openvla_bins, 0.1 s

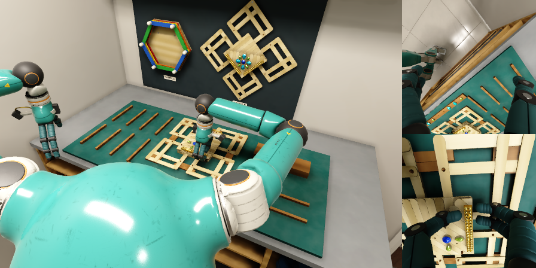R 13 85 988, -1 80 60, -42 54 -73, 22, tips 0 -20 129, 12 19 131, -12 19 130. L -488 19 829, -2 79 61, -31 -59 75, 126, tips 0 88 138, 12 -86 139, -12 -87 139. Base. Camera 1507, 2 -80 -60

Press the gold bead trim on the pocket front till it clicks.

128 128 128 128 128 128 47 128 128 128 128 128 128 128 128 128 128 128 128 128 128 128 255 128 128 128 128 128 128 128 128 128 128 128 128
